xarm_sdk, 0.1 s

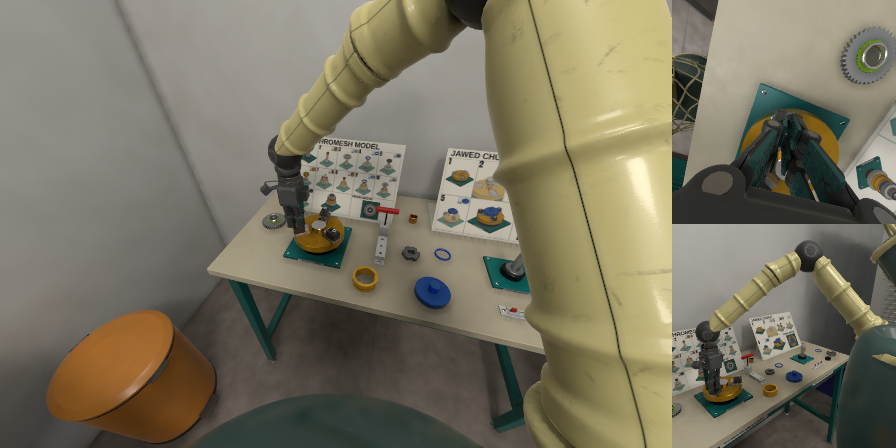R 686 150 113, 0 0 -100, 99 -13 0, 6. Base. Camera 135 3 566, 77 3 -64, 3 -100 0
arm.set_servo_cartesian([686.4, 149.9, 113.1, 179.8, -0.1, 82.7])
arm.set_gripper_position(44)
base.move(0.0, 0.0, 0.0)

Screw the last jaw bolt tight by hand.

arm.set_servo_cartesian([686.7, 149.7, 113.0, 179.9, 0.0, 81.7])
arm.set_gripper_position(0)
base.move(0.1, 0.1, 0.0)
